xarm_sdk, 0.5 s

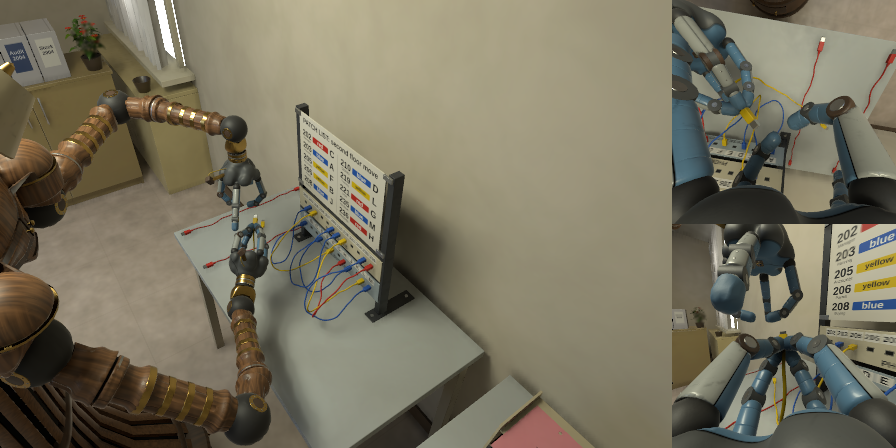R 629 242 1019, 44 84 31, 73 -13 -67, 2, tips 0 -10 178, 10 0 178, 0 11 178, -12 0 179. L 622 327 1057, -4 -8 -100, -90 44 -1, 21, tips 0 20 162, 141 0 161, 0 -21 163, -141 0 161. Base. Camera 374 -921 2049, 33 68 -65, 91 -42 2
right.set_servo_cartesian([629.4, 242.4, 1019.1, -65.1, -42.3, -45.0])
right.set_gripper_position(8)
right.move_thumb(0.0, -10.2, 177.7)
right.move_index(10.5, -0.4, 178.1)
right.move_middle(-0.2, 11.2, 178.0)
right.move_ring(-11.9, -0.5, 178.6)
left.set_servo_cartesian([622.2, 327.1, 1057.1, -179.7, -5.2, -116.1])
left.set_gripper_position(92)
left.move_thumb(0.0, 20.0, 162.2)
left.move_index(141.2, -0.2, 161.5)
left.move_middle(-0.4, -20.6, 163.0)
left.move_ring(-140.9, -0.1, 161.1)
base.move(0.0, 0.0, 0.0)

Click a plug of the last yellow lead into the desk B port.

right.set_servo_cartesian([634.1, 246.9, 1017.1, -66.4, -42.2, -46.7])
right.set_gripper_position(0)
right.move_thumb(0.0, 2.2, 170.2)
right.move_index(-10.0, -0.2, 164.6)
right.move_middle(-0.2, -9.7, 164.9)
right.move_ring(9.6, -0.4, 164.6)
left.set_servo_cartesian([576.9, 449.4, 970.8, -179.8, -2.1, -112.3])
left.set_gripper_position(90)
left.move_thumb(0.0, 20.2, 162.4)
left.move_index(146.3, -0.2, 157.3)
left.move_middle(-0.3, -20.7, 162.9)
left.move_ring(-145.7, -0.1, 157.9)
base.move(0.0, 0.1, 0.0)
